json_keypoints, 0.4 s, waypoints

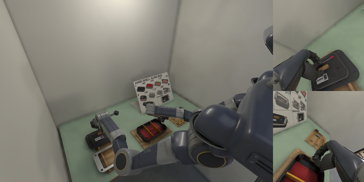R 515 -100 881, 1 -19 -98, 2 -98 19, 5, tips 14 36 124, 24 55 126, 6 57 125, -10 42 56, -22 41 51. L 670 343 894, 0 0 -100, -100 -5 0, 20, tips 15 -30 124, 24 -64 125, 6 -65 126, -10 -40 66, -21 -39 60. Base. Camera 4 522 1623, 69 -49 -53, -57 -82 3
{"right": {"points": [514.3, -76.3, 998.2, 514.6, -87.1, 878.0, 515.2, -112.0, 883.0], "thumb": [13.9, 35.7, 124.3], "index": [24.4, 55.2, 126.2], "middle": [6.2, 57.1, 125.2], "ring": [-10.1, 42.3, 55.9], "little": [-22.1, 41.5, 50.8]}, "left": {"points": [670.1, 343.5, 1013.8, 650.4, 342.3, 893.8, 690.0, 344.2, 893.9], "thumb": [15.3, -29.7, 124.4], "index": [23.8, -63.9, 125.3], "middle": [6.0, -64.8, 125.5], "ring": [-9.8, -40.1, 65.8], "little": [-21.5, -39.3, 59.7]}, "base": [0.0, 0.0, 0.000]}

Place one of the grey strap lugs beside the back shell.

{"right": {"points": [514.1, -76.7, 989.5, 514.6, -89.3, 869.8, 515.1, -109.0, 873.5], "thumb": [17.9, 54.7, 118.3], "index": [21.8, 45.0, 122.3], "middle": [5.5, 49.8, 121.2], "ring": [-10.1, 43.3, 55.9], "little": [-21.8, 41.5, 50.7]}, "left": {"points": [670.1, 342.7, 1014.2, 650.3, 341.5, 894.2, 690.0, 343.4, 894.2], "thumb": [15.4, -29.6, 124.5], "index": [23.8, -64.0, 125.3], "middle": [6.0, -64.6, 125.5], "ring": [-9.8, -40.0, 65.8], "little": [-20.8, -39.4, 59.1]}, "base": [0.3, 0.0, 0.000]}
